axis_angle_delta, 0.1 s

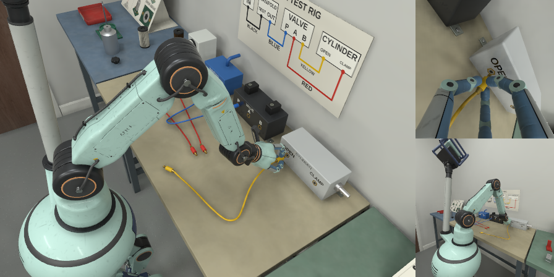R 602 -47 55, 79 6 -60, 36 -84 39, 13, tips 0 -14 145, 10 5 144, -14 9 147. Base. Camera 45 -589 924, 31 61 -73, 90 -43 2

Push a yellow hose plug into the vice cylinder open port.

position: 0.4 0.4 0.1; rotation: -0.21 -0.32 -0.93 0.8; gripper: 0.0; thumb: 0.0 0.4 -0.2; index: -0.1 0.0 0.0; middle: 0.3 -0.6 -0.2
base: 0.0 0.0 0.0
